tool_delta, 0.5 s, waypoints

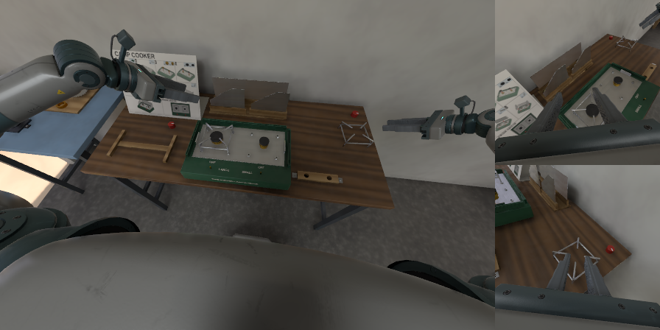R 597 535 499, -51 64 57, 74 0 67, 32. L -197 366 486, 57 64 52, 67 0 -74, 69. Base. Head 8 60. Camera 691, 0 87 50, 100 0 0

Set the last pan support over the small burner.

R444500588500500500500 L500500500500500500500 B500500500
